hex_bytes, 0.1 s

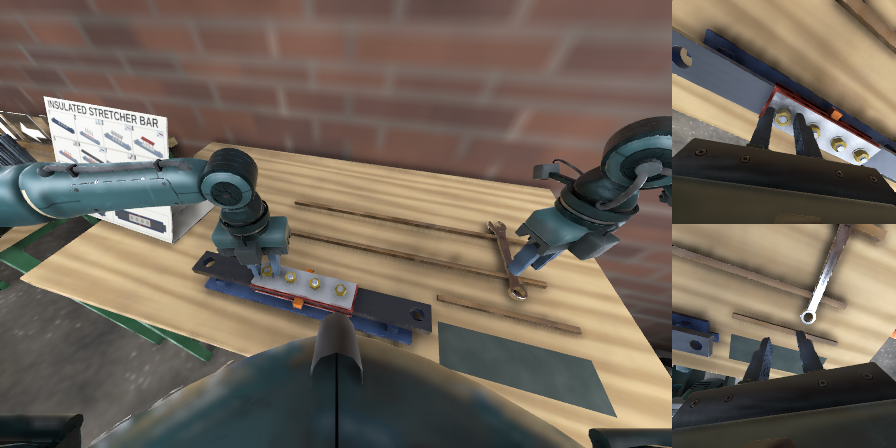R 330 327 220, 0 100 0, 97 0 25, 34. L -136 375 243, 0 100 0, 100 0 3, 28. Base. Head 0 46. Camera 454, 0 72 70, 100 0 0

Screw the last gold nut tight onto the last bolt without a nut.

800800800800800800B0D8008008007FE7FF57BBF1800800800800800
